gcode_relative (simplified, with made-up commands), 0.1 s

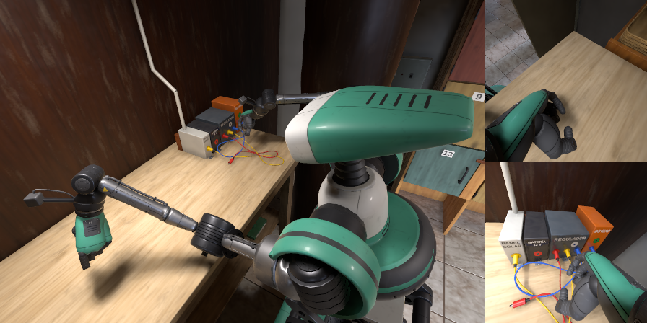R 590 -322 100, 17 34 -93, 81 -58 -6, 15, tips 17 26 106, 17 68 108, 6 44 74, -10 40 66, -21 39 59. L 638 407 123, 58 17 -79, 77 -44 47, 15, tips 17 -26 107, 17 -68 108, 6 -43 74, -10 -40 66, -21 -39 60. Base. Camera 48 479 678, 45 -65 -61, -85 -53 -6

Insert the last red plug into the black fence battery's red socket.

T1 G91 G1 X0.6 Y8.5 Z-2.7 A-0.5 B-0.5 C6.1 S15.0
T2 G91 G1 X0.0 Y0.0 Z0.0 A0.0 B0.0 C0.0 S14.7
